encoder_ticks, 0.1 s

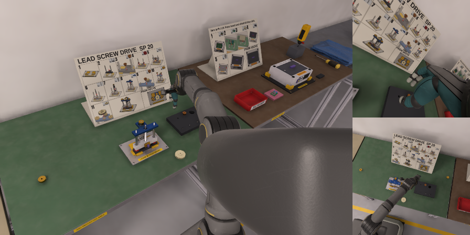R joints 30 33 6 72 -6 39 5, 591 -242 141, 0 1 -100, 89 -46 0, 35, tips 13 15 105, 20 63 106, 6 63 105. Torso joints 498. Base. Camera -46 283 788, 57 -49 -66, -59 -80 9
2387,2419,2117,2862,1983,2494,2104,35,13,15,105,20,63,106,6,63,105,498,0,0,2048

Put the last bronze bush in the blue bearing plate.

2368,2568,2030,2709,1952,2501,2232,31,13,17,105,20,60,105,6,61,105,498,0,0,2048
